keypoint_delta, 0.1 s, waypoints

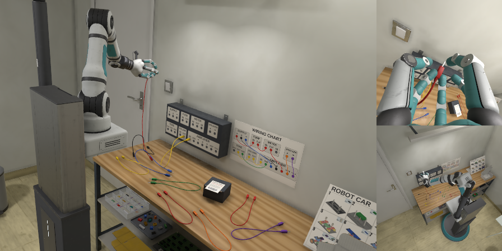R -186 350 1851, 80 32 51, 43 29 -85, 40, tips 0 -36 147, 35 -11 146, 22 30 147, 1 11 145, -7 -10 145. Base. Camera 1688, 3 34 94, 100 -9 0

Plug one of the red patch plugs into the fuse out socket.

R492433489494491503489483533t500500500i500500500m500500500r497488496l505512496 B500499500
